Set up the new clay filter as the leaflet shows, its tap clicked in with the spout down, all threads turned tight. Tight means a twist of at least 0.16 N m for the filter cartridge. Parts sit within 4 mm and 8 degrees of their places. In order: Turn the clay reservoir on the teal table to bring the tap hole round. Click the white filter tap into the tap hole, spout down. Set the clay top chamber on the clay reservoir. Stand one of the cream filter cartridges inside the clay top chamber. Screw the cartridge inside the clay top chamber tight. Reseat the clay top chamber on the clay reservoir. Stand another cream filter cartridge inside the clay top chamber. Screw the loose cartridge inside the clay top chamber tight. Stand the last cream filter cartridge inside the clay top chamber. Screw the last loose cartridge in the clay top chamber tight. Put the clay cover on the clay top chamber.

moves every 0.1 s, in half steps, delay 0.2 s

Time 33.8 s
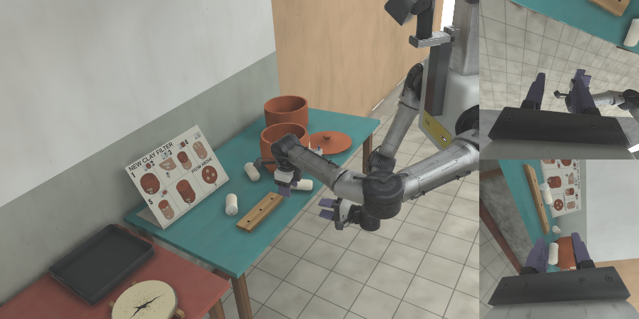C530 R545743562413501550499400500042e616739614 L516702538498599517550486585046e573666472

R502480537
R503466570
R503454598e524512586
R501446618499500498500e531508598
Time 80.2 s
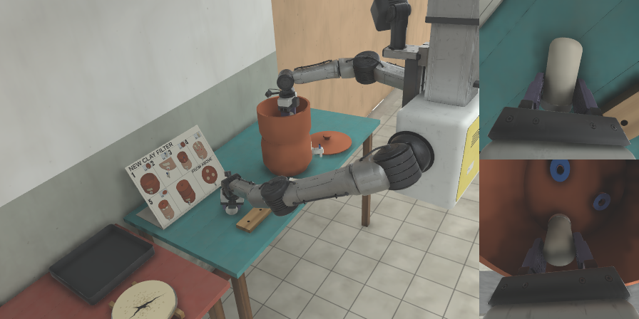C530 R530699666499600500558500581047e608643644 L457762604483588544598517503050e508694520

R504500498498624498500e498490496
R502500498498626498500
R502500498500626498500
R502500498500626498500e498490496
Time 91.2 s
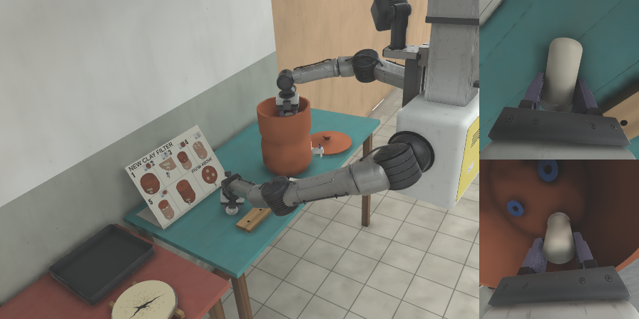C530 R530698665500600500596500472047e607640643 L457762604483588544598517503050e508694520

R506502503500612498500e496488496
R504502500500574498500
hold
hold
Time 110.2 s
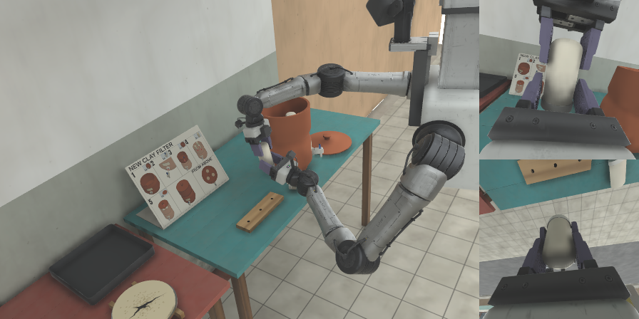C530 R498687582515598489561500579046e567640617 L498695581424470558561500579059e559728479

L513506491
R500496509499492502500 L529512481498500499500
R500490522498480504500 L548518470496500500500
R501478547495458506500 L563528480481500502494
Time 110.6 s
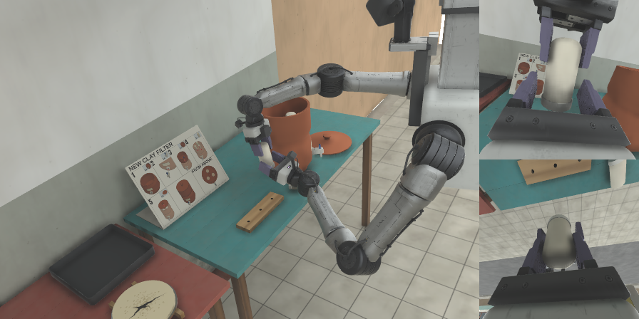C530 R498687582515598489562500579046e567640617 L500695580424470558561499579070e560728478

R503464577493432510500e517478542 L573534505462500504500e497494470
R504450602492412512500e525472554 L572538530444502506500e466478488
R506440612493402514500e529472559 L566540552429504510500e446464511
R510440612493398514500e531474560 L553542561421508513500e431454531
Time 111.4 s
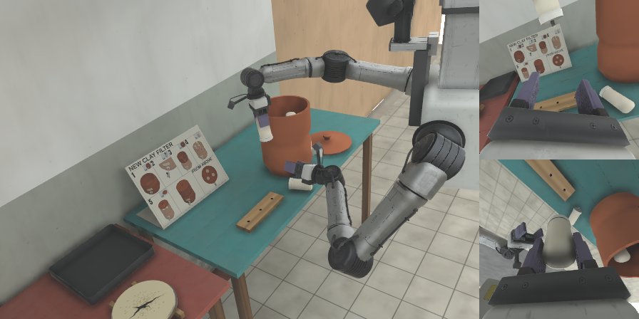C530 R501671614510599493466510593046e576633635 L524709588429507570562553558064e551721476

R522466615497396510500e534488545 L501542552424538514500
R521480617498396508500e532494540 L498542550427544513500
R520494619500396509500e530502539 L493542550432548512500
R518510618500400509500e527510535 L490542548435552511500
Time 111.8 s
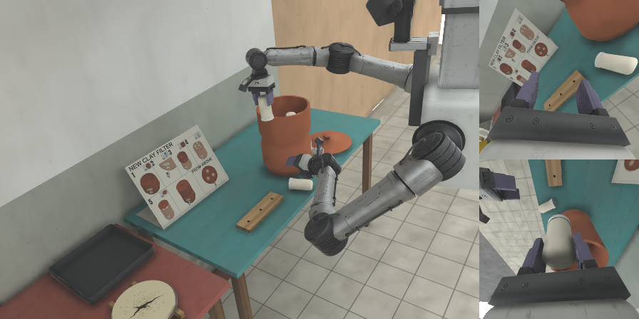C530 R505662638506600496411507545046e583629646 L526718599441540570561579506064e536706487

R517528617501404507500e519520529 L492544545438556508500
R514544609502410505500e515528523 L494544544442562505500
R510558594503420504500e508532520 L495546542446564505500e491426578
R506570570503432504500e506536516 L500546542452568503500e506446583
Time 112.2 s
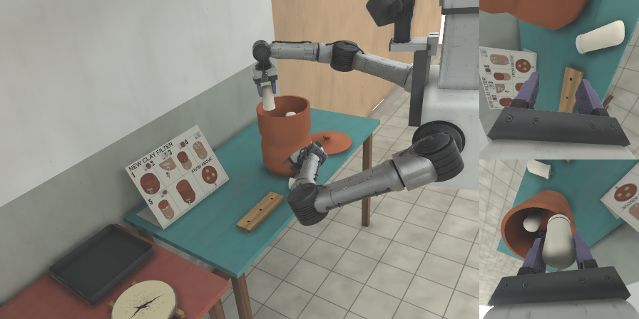C530 R510665665502600498405501468046e589633654 L524728611464571561542571443064e525681505

R504580542501446503500 L508548539456570499500e520468587
R501584516502458501500 L515548538462570497500
R498584504502464501500 L520548536467568495500
R500570500500472500500 L524540529474558494500
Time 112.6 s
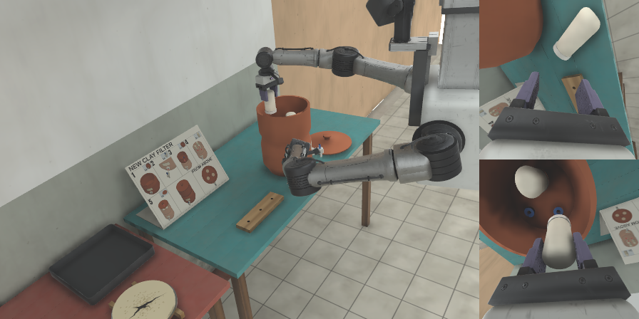C530 R511680678500600500428500430046e590641657 L524738619489588545505546411064e529674522

R500550500500482500500 L519528520483542494500
R500524500500490500500 L511516510490524497500
R498508499 L503508504
L500500500500502500500
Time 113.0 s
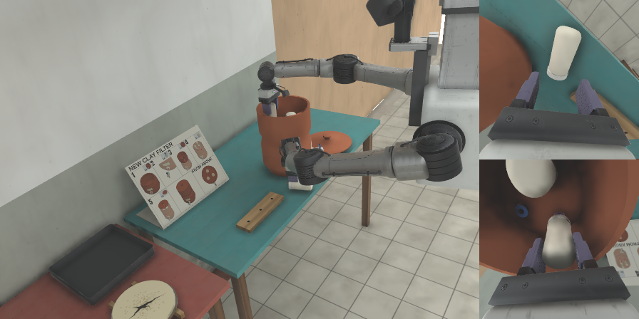C530 R511692678500600500441501419046e590647657 L528745625506595532475532409064e535677532

hold
L498500499
R500504500 L501506503
R500512500 L502518505
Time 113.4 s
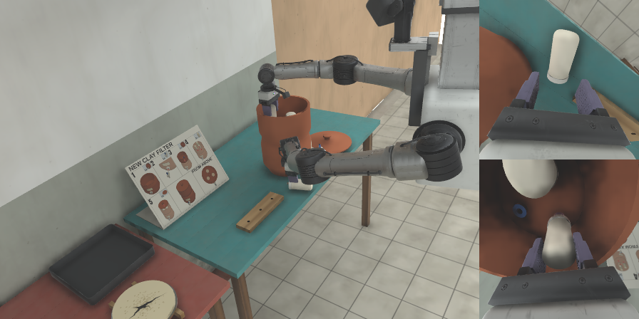C530 R511693678500600500443500418046e590647658 L528746625507595530471531409064e537678534

R500520500 L503536508499500502500
R500524500 L506556512
R499524502 L508562515
R501518503 L506558516502500501500
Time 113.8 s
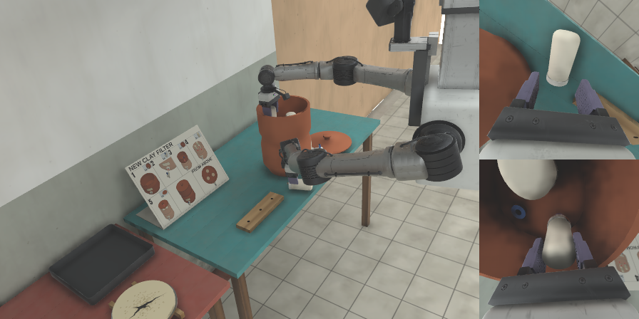C530 R511696678500600500443500418046e590649658 L528751626507595530471530409064e541682537

R500512500499526502500 L503544512502500501480
R500504500499574502500e503496504 L500528509
R500504500500610500500 L500512504
R500504500500624500500 L502504501
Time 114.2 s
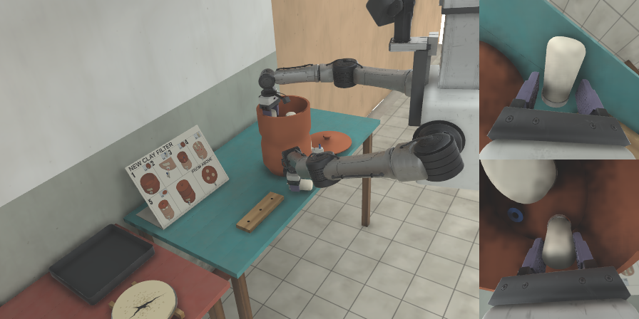C530 R511699678500600500438500422046e590651658 L530761629507595531471531410064e547687541

R500504500500626500500
R500504500499626502500e501498503 L500500500e496500498
R500504500499626502500 Le496498500
R500504500500624500500
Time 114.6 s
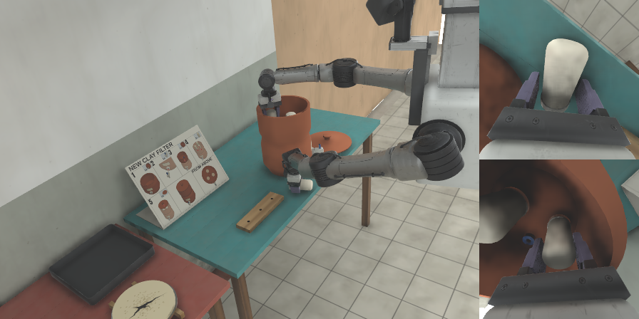C530 R511699678500600500400500493046e590650657 L530763629507595531471531410064e549688543

R501504498500624500500
R503502499500626500500
R503502499500626500500e505496504
R503502499500626500500 L501500498500500500495
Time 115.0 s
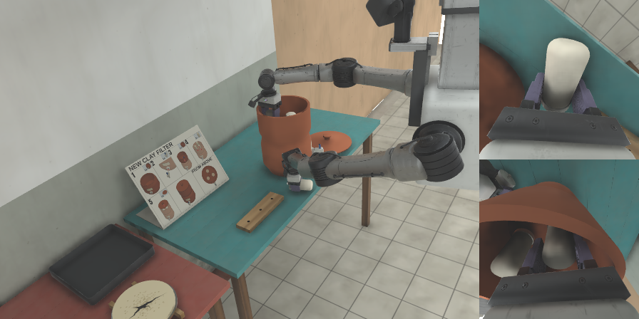C530 R511699678500600500431500573046e590650657 L530763629507595531471531410047e549688543

R503502499500626500500
R501502498500626500500e503498504
R501502498500626500500
R501502498500626500500
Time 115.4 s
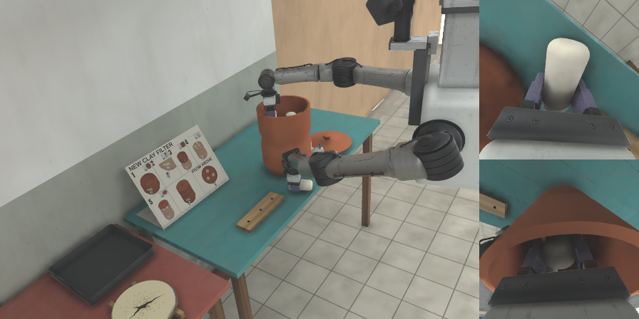C530 R511700678500600500514500599046e590650657 L530763629506595531471531410047e549688543

R501502498500624500500e503496504 Le498500499
R501502498500626500500
R501502498500626500500
R501502498500626500500
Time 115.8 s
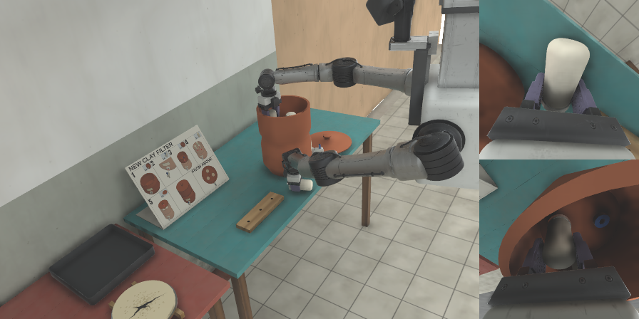C530 R511700678500600500586500551046e590649657 L530763629506595531471531410047e549688543

R501502498500626500500e503494504 Le498500499
R501502498500626500500
R501502498500626500500
R501502498500624500500
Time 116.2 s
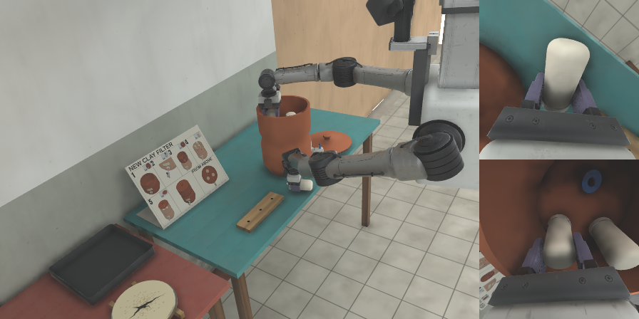C530 R511700678500600500589500455046e590649657 L530763629506595531471531410047e549688543

R501502498500598500500e500496500
R501502498500552500500
hold
hold
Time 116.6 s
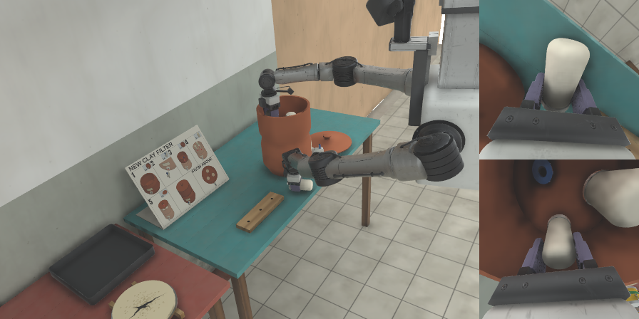C530 R511700678500600500537500407046e590649657 L530763629506595531471531410047e549688543

hold
R499502497500498500510 L500490500
R499502497500488500500 L500478500
R501502498500448500500 L499454497503494493500
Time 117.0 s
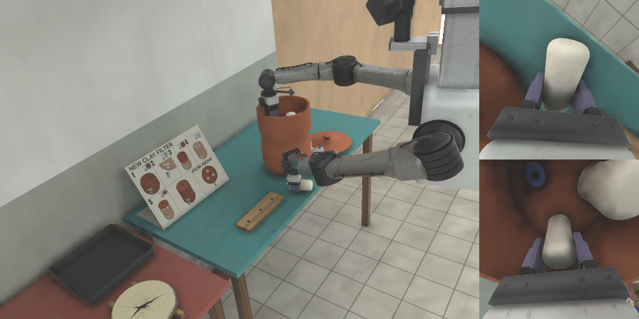C530 R511700678500600500531500405046e590648657 L530763629506595531471531410047e549687543

R500500500500404500500 L495434496508486484500
R499498502500380500500 L494416495516474468500
R497496501500376500500 L492404494520464454500
R500496500500374500500 L492400489521458443500
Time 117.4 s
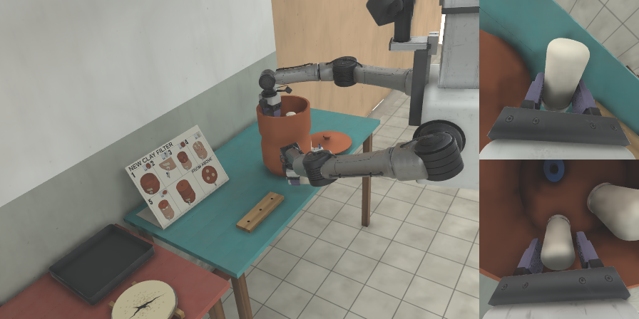C530 R511700678500600500570500428056e590649658 L529752629511593535480536409047e543684539

R500498500500374500500e500492500 L492396489520456436500e460496436
R500498500500376500500 L492398489517460433500e469500445
R499496502502376501500 L491396491514464429500e478502454
R500494500500374500500 L492396489511468427500
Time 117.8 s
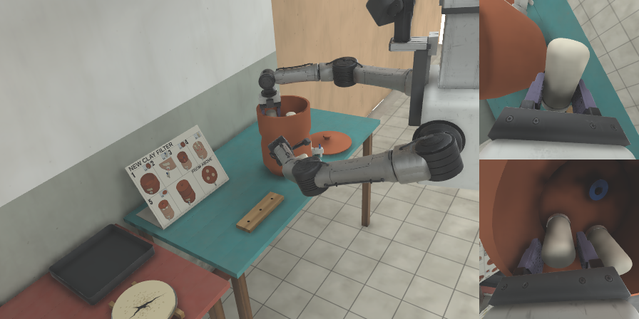C530 R511700678500600500600500509056e590649657 L528732627533578554524548416047e534682526

R501496503500374500500 L490394488507470426500
R500498500500374500500 L490394488505476425500
R500500500500376500500e498498499 L490396488504480424500e495504482
R500500500503374499500 L490398488501486425500e496500489
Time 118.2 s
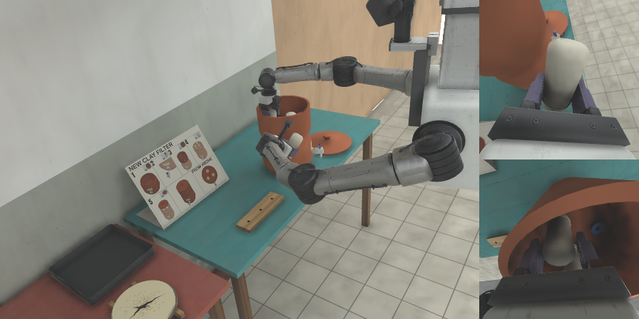C530 R511699678500600500556500583056e590649658 L526710625553551568564529429047e530683517

R499500502502376501500 L490406488498490430500e497500492
R498500499500376500500 L491430491499496446500e501504498
R500500500500374500500 L496454494500498464500e501502498
R500500500501374498500 L499478497
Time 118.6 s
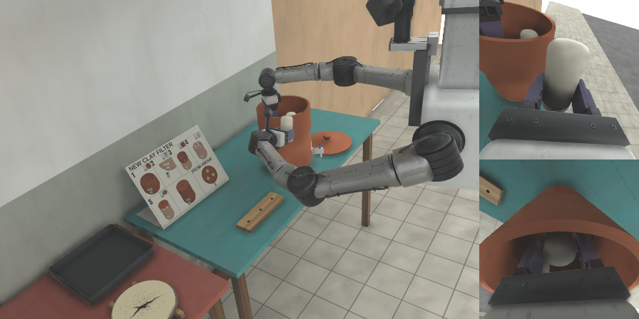C530 R511699678500600500471500596056e590649658 L524690622564521574576492436047e529683514

R501500503501376498500 L498494499500500496500
R498500499500376500500
R500500500500374500500
R502500501500374500500e503498504
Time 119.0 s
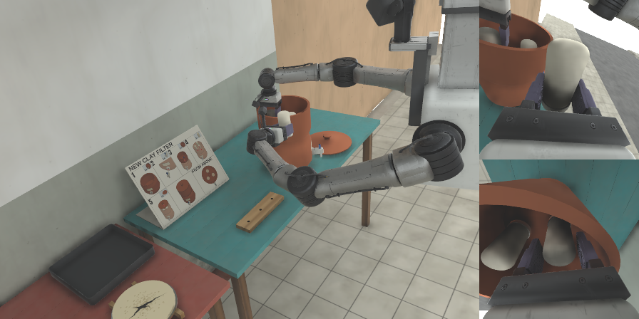C530 R511699678500600500407500537056e590649657 L523686622566514574575484436047e529683514

R500500500500376500500
R498500499500374500500
R500502500500384500489 L500500500
R500500500500426500500
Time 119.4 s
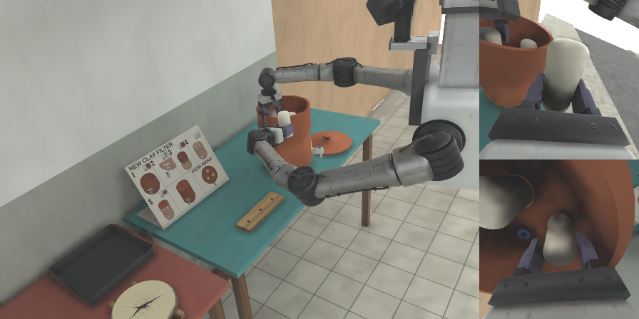C530 R511699678500600500419500442056e590650657 L523686622566514574575484436047e529683514

R499498502502480501500e501494503
R500498500500546500500
R500500500500596500500
R500502500500620500500e500498500
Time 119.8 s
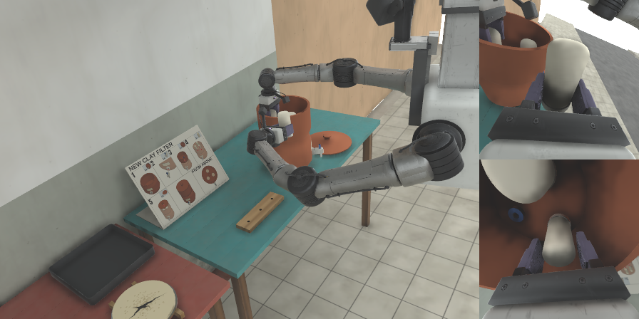C530 R511698678500600500432500427048e590650658 L523686622566514574575484436047e529683514

R500502500500626500497
R500502500500626500500
R500502500500626500500e502498501
R500502500499626502500
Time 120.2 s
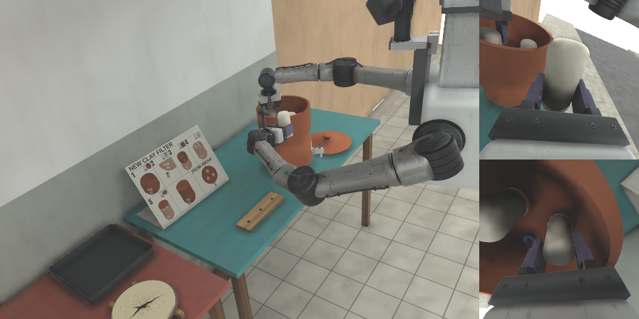C530 R511698678500600500400500505047e590650657 L523686622566514574575484436047e529683514

R500502500499624502500
R500502500500624500500
R500502500500626500500
R500502500500626500500
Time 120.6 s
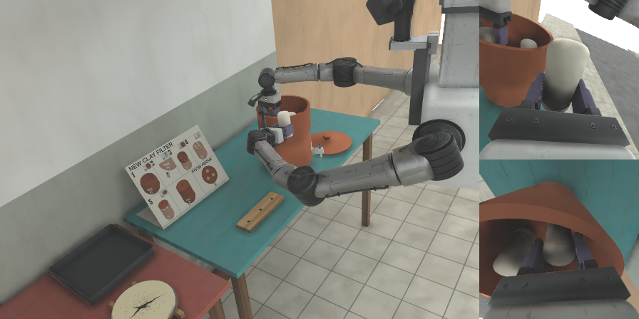C530 R511698678500600500433500574047e590650657 L523686622566514574575484436047e529683514

R500502500500626500500
R501502498499626502500
R501502498499626502500
R501502498500624500500
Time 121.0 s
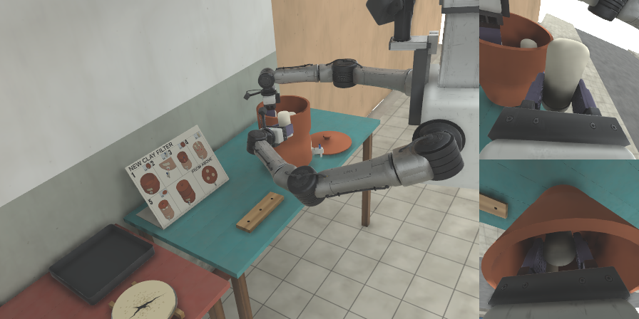C530 R511699678500600500527500596047e590651657 L523686622566514574575484436047e529683514

R501502498500624500500
R501502498500626500500
R501502498500626500500
R501502498499626502500
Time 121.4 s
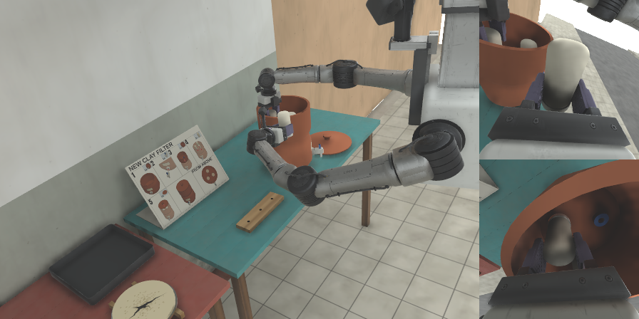C530 R511699678500600500587500550047e590652657 L523686622566514574575484436047e529683514

R501502498499626502500
R501502498500626500500e501474503
R501502498500626500500e498460499 Le498500499
R501502498499626502500
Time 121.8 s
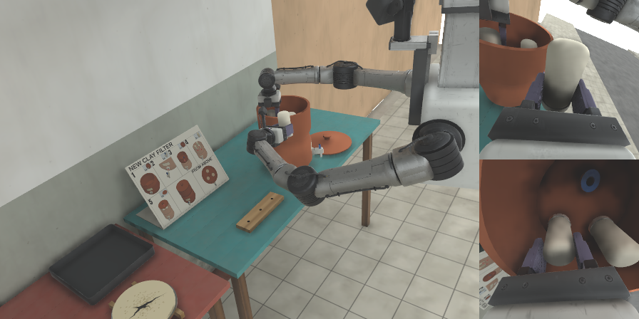C530 R511699678500600500588500453047e590651657 L523686622566514574575484436047e529683514

R501502498499616502500
R500502500500576500500
R500502500500530500500
R500502500500506500500
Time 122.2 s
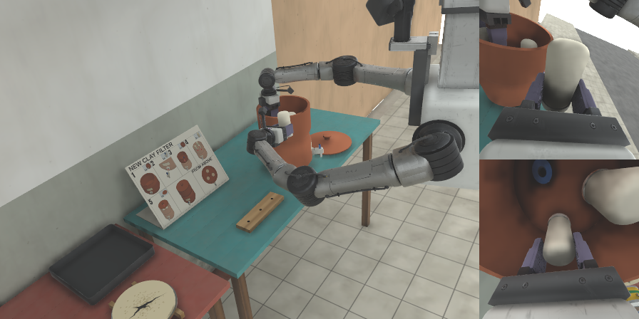C530 R511699678500600500535500406047e590648658 L523686622566514574575484436047e529683514

hold
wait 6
R500502500500498500509
R500502500500488500500
R500502500500446500500
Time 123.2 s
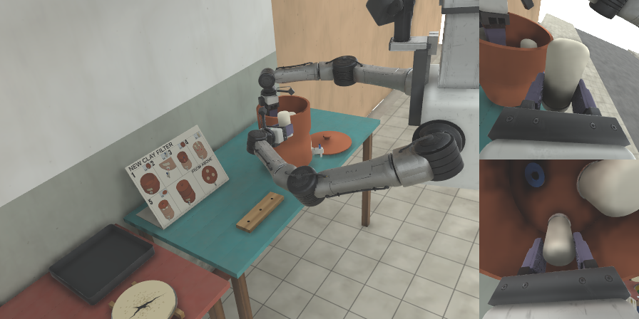C530 R511699678500600500529500404047e590648657 L523686622566514574575484436047e529683514

R500500500500402500500e503498499
R500498500500378500500 L500500500
R499496502500376500500
R500500500500376500500
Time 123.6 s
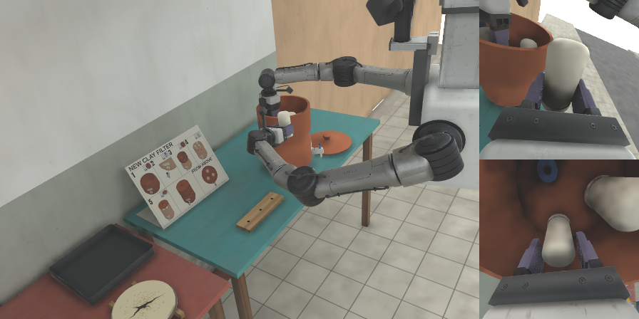C530 R511699678500600500569500427056e590648657 L523686621566514574575484436047e529683514

R498500499500374500500e500496500 Le498500499
R500500500500374500500
R499496502500374500500
R500498500500374500500
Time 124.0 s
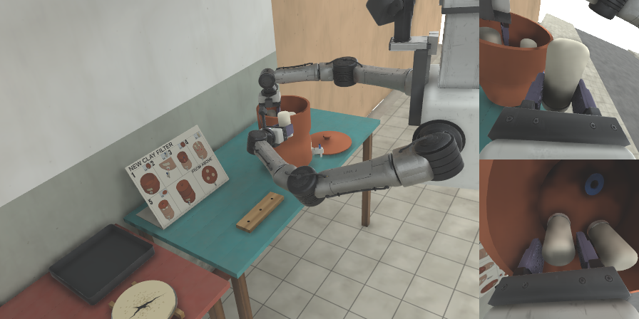C530 R511699678500600500600500508056e590648657 L524686622566514574575484436047e529683514

R500500500500374500500
R500500500500374500500e500496500 Le499500502
R500500500502374501500
R500498500502374501500
